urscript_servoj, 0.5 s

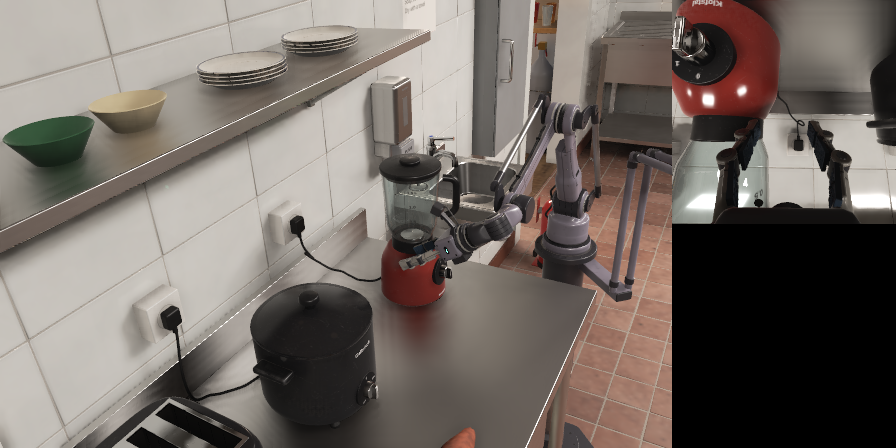R joints -41 26 116 -58 87 -92, 516 181 1071, 60 -60 -53, 71 70 0, 64. Camera 887 1356 1820, -14 -87 -47, -97 21 -9
servoj([-0.7129, 0.4485, 2.0213, -1.0163, 1.5113, -1.6027])
rq_move(102)

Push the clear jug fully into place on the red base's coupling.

servoj([-0.7002, 0.4285, 2.0315, -1.0159, 1.5011, -1.6092])
